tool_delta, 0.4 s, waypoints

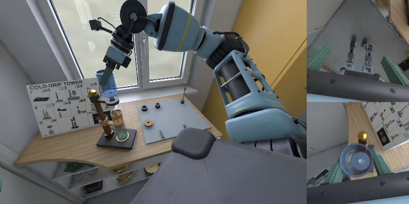R -173 148 348, -57 81 -8, -14 0 99, 55. L -252 165 -3, 0 100 0, 67 0 74, 110. Base. Head -48 36. Camera 516, 0 59 81, 100 0 0

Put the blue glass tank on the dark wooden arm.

R487501519500500500494 L500500500 B500500500
